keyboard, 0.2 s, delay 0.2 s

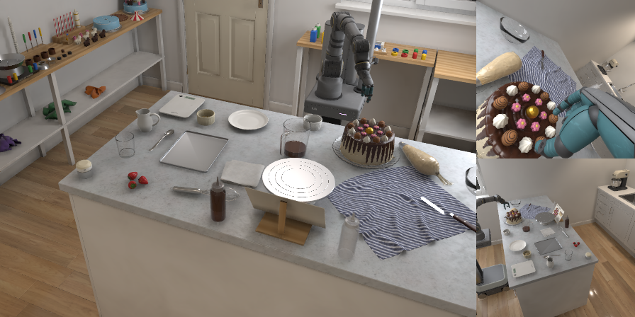R 564 914 1804, 0 100 0, 15 0 -99, 30, tips 12 10 105, 13 69 106, 5 37 62. Base. Camera 1162, 1 57 82, 100 -1 0

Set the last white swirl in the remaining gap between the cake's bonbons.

> d12 r3 w44 e1 z18
